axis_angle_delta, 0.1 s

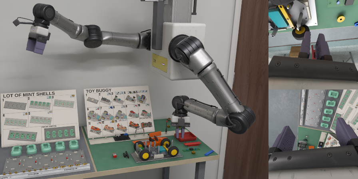R 703 20 1333, 29 11 -95, 34 -94 0, 94. L 9 129 889, 6 17 -98, -94 33 0, 15. Base. Camera 660 1392 1496, -29 -92 -25, -96 29 2

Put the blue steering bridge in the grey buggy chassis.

right position: 0.0 0.0 0.0
left position: -5.1 1.1 -0.9; rotation: 0.43 -0.20 -0.88 14.2
base: 0.0 0.0 0.0
